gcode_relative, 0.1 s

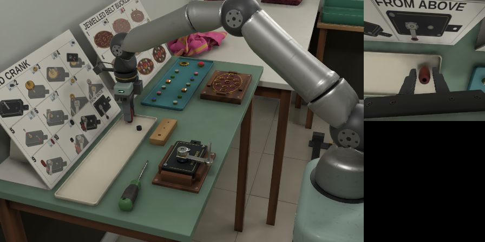R 680 -103 32, 0 0 -100, 16 -99 0, 33. Camera 129 976 729, 28 -81 -52, -95 -32 -1

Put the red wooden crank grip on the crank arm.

G91 G1 X0.0 Y0.0 Z0.0 A0.0 B0.0 C0.0 S0.4
